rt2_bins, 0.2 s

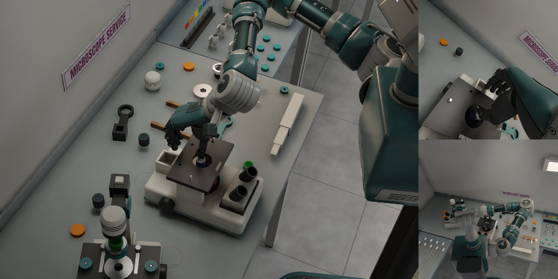R 471 -54 159, -3 2 -100, 96 -28 -3, 42, tips 16 18 124, 21 75 125, 4 75 125, -12 76 122, -28 78 109. Base. Camera 385 862 1186, 3 -68 -73, -99 -9 5

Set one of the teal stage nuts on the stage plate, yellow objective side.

0 129 128 131 128 128 128 142 128 128 128 128 128 128 128 128 128 128 128 128 128 128 128 128 128 128
